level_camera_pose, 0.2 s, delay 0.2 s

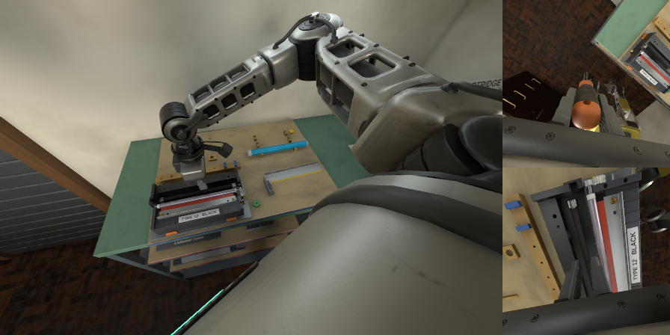R -141 407 272, 0 100 0, 23 0 -97, 16. L -378 131 7, 0 100 0, 79 0 61, 33. Base. Head -38 51. Camera 502, 0 78 63, 100 0 0
R465602318500600500523500403016 L405533252500600500579500561033 B500500500 E500500

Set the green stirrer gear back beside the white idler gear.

R488603323 L405533252500600500579500561000
